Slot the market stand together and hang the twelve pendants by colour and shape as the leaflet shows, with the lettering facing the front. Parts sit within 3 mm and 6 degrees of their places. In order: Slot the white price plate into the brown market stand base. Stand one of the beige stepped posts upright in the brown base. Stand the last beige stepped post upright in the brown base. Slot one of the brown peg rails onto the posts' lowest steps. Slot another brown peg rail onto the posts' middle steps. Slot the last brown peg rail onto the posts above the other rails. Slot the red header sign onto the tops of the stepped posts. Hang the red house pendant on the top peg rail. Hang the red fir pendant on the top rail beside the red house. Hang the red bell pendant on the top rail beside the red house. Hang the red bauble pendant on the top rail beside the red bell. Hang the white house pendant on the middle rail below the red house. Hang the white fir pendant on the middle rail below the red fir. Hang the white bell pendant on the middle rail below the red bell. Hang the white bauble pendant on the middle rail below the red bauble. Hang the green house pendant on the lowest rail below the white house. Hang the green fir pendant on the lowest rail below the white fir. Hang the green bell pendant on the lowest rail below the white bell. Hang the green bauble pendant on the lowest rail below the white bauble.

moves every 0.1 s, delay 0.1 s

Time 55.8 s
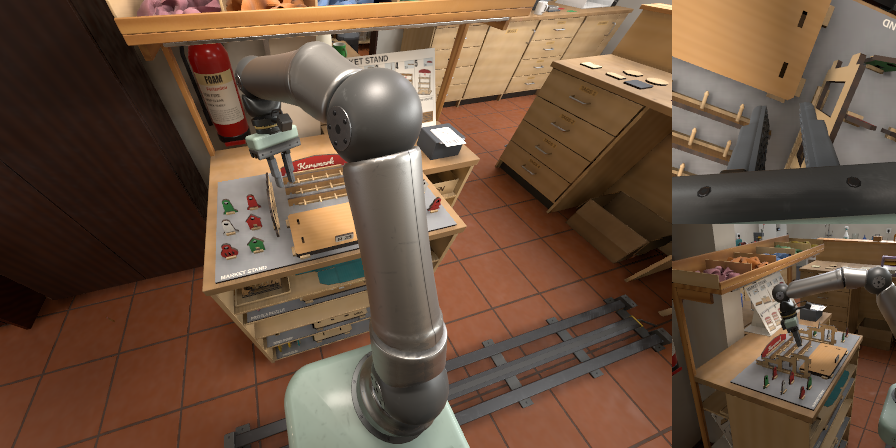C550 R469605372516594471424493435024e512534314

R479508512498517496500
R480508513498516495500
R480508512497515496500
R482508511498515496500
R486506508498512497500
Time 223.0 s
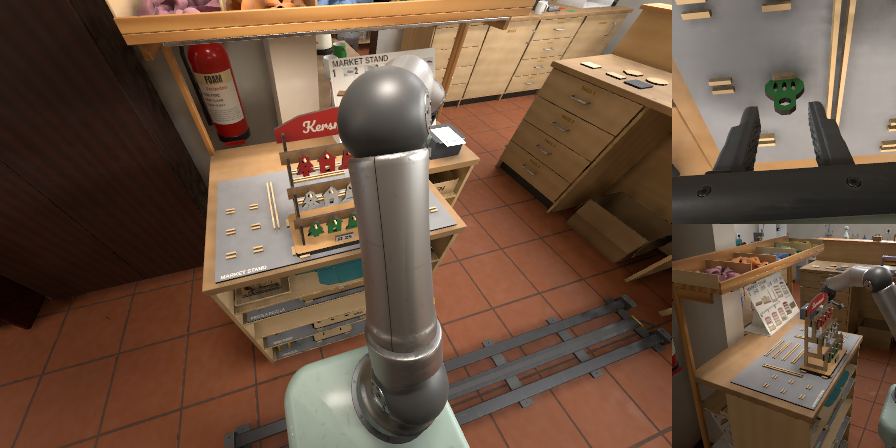C550 R547619408493596526404500472038e514534315

R499500500
hold
hold
hold
R499509502
R498517504e496507510
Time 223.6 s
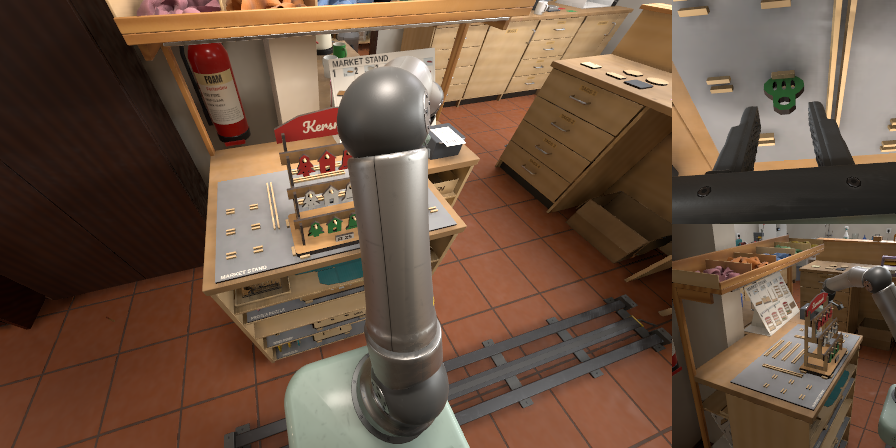C550 R547619409493596526404500472038e514534316

R499518505e496507510
R499514504e498506508
R500508502e500503504
R500503501e500501502
hold
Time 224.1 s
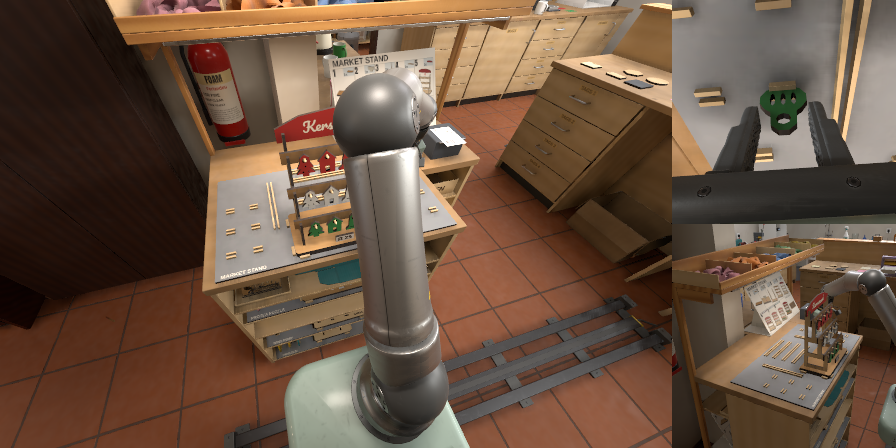C550 R546627411493596526404500472038e513537320

R500500500500500501462
R500500500
hold
hold
hold
hold
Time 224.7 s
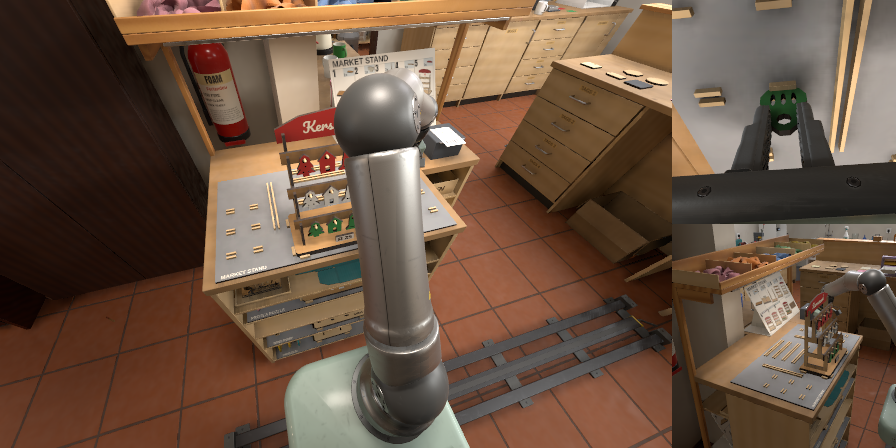C550 R546627411492596526404499472020e513538320

R500490499
R500478497
R503468490
R506464482
R508469470
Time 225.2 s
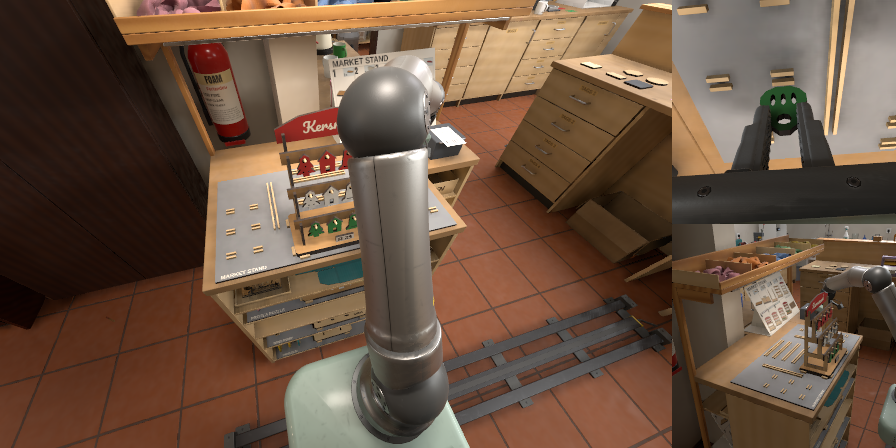C550 R548614406492596527404500472020e515532312

R509479460499500499500e507481462
R510490455498500499500
R510499453
R511502451497500499500
R509501450
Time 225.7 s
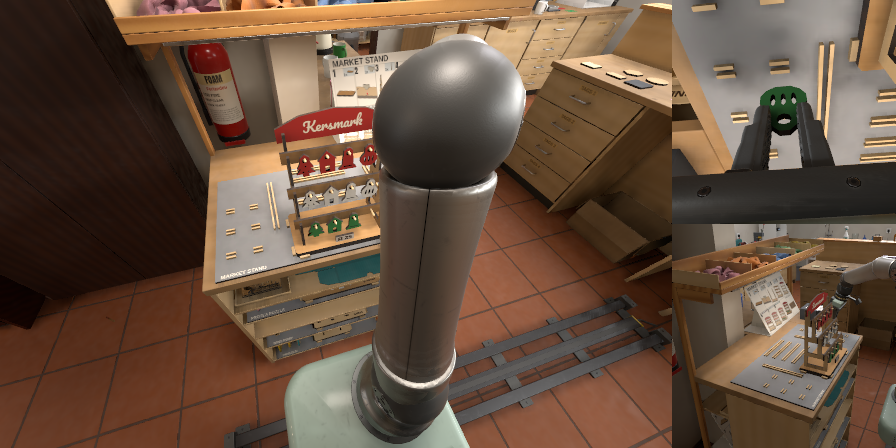C550 R553609384493597525404500472020e521524294

R502502451497500499500
R494504452496500500500
R482505457496500499500
R472506461497500499500
R465506466497500499500
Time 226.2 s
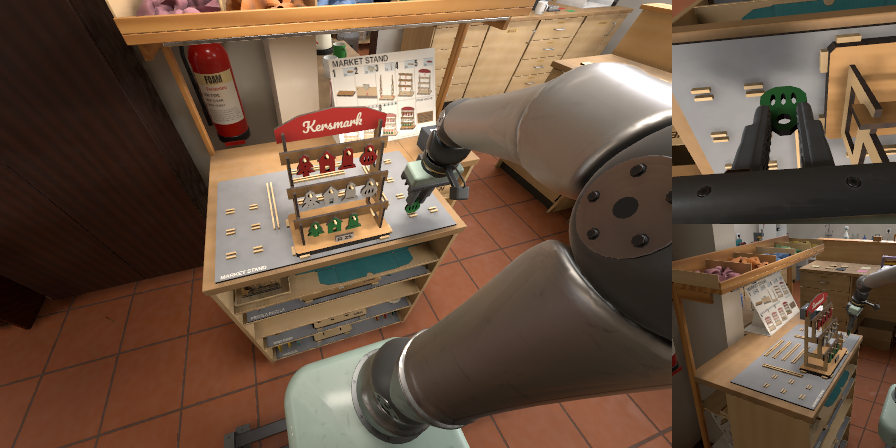C550 R549611359494598520404500472020e542520265

R461507471498500500500
R459507481501500501500
R460506490504500502500
R471504498505500502500
R485501503506499502500
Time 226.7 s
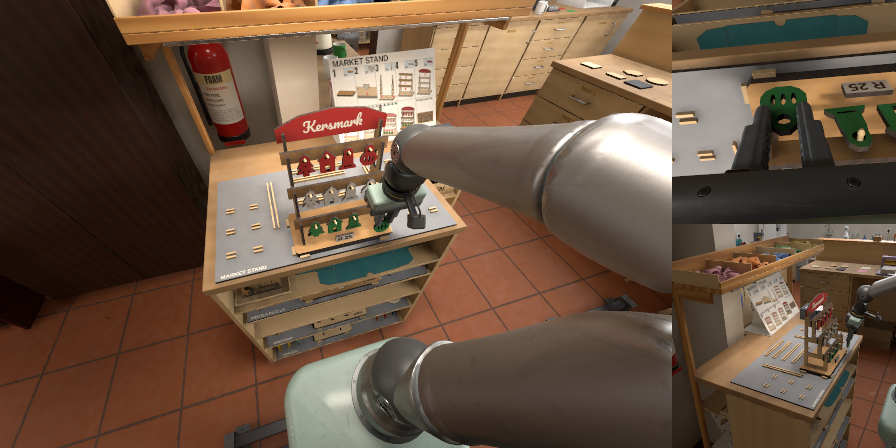C550 R528614348494597522404500472020e549523253

R494500504504499502500
R498500501
hold
hold
R499500505
R497499510500501500500
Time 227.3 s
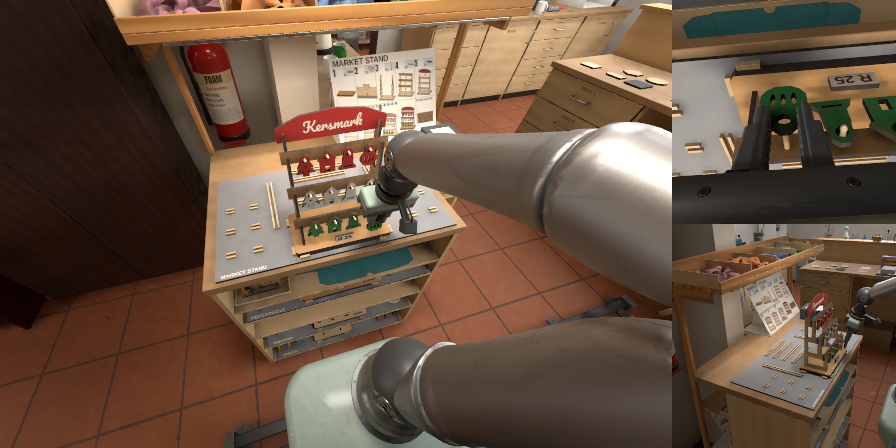C550 R525614349492596527404500471020e550523252

R496500511
R497500510
R498500508
R499500505
hold
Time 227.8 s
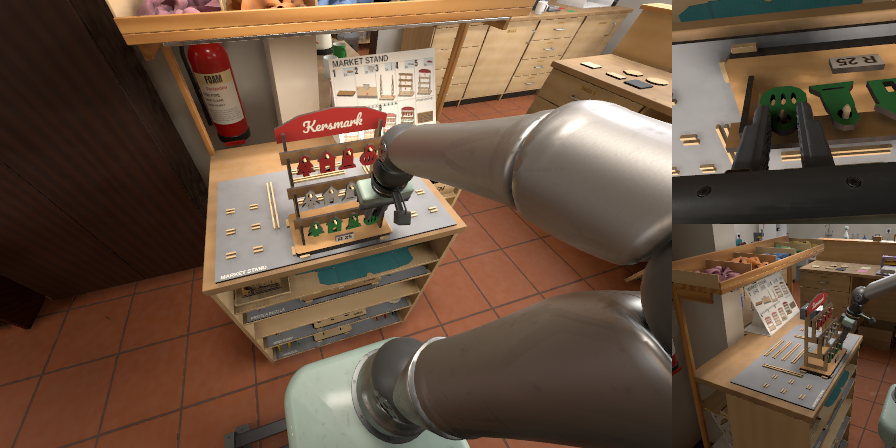C550 R524614354492596526404500472020e546522257

hold
hold
R500500500500500500510
R500500500500500500508
hold
hold
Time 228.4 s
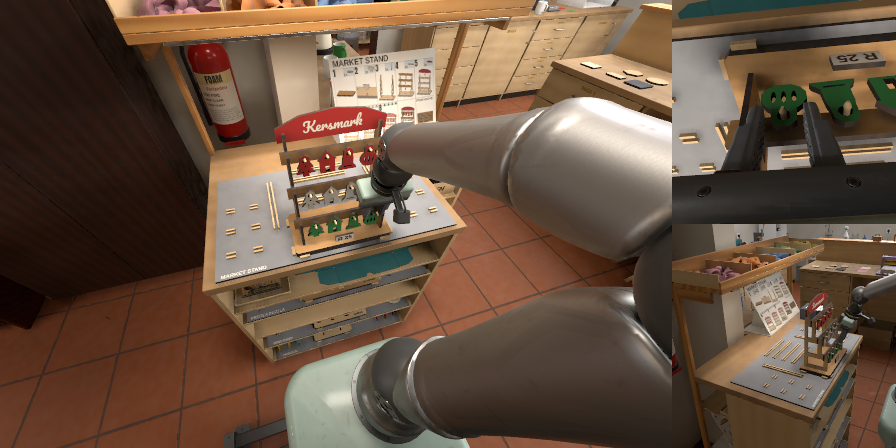C550 R524614354492596527404500472029e546521258

hold
hold
R503496489496500499500
R507489479492499497532
R510475477490499497500
R511463480490500497500
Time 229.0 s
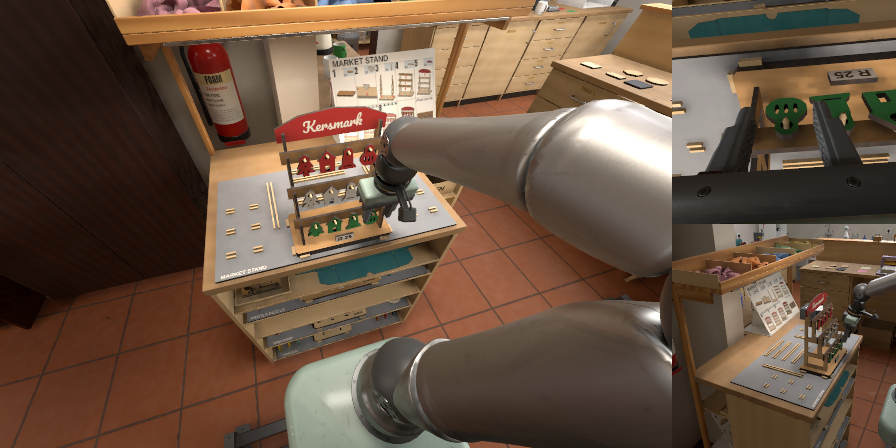C550 R526611348495598519404500471059e548522255

R512456488492500498500e509503492
R511454496494500498500e505501498
R509463500496500499500
R506475500497500499500
R503487500
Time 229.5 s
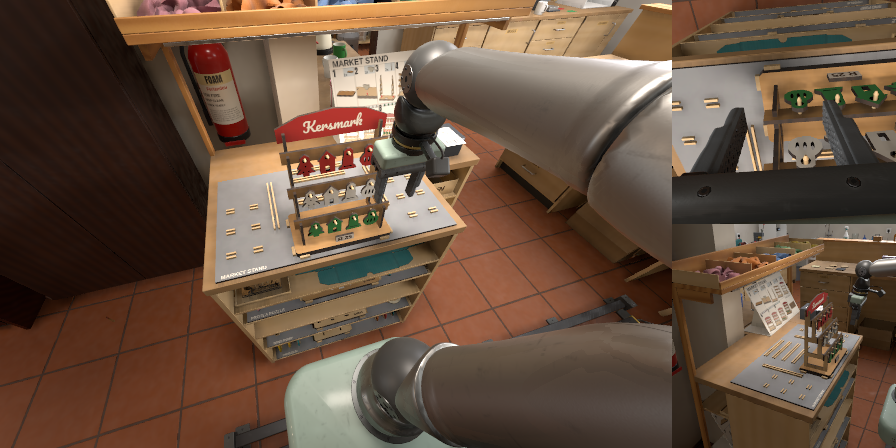C550 R532589344498600508404500472060e551523251

hold
hold
hold
hold
hold
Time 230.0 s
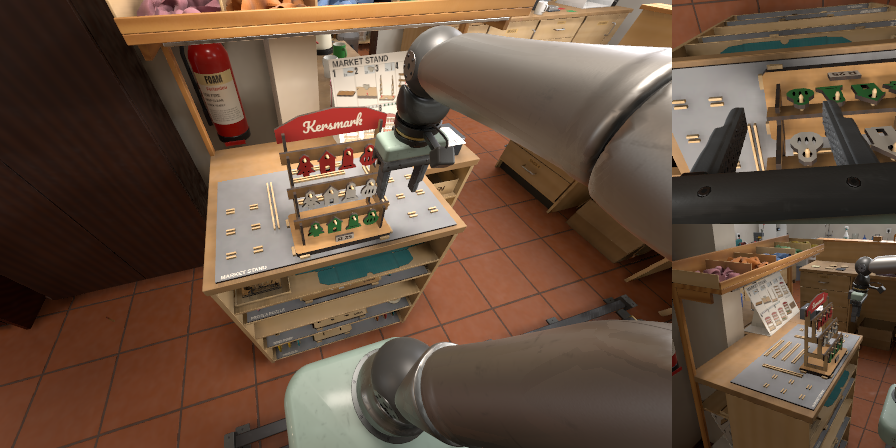C550 R532587344498600507404500472060e551523251

hold
hold
hold
hold
hold
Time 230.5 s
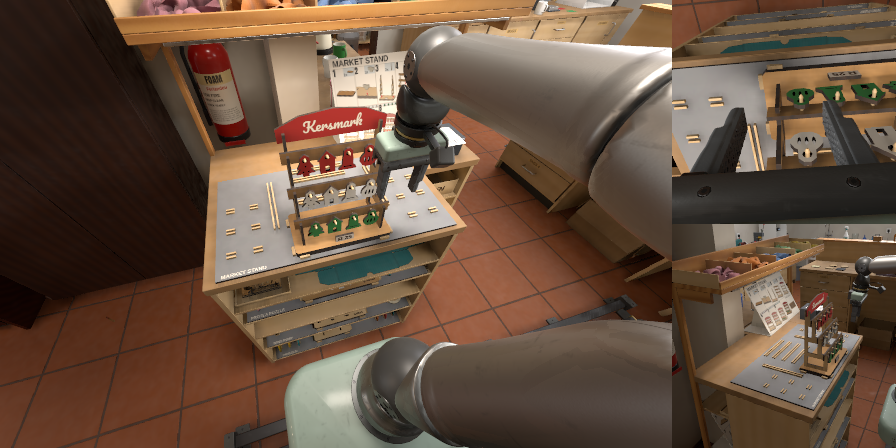C550 R532587344498600507404500472060e551523251

done
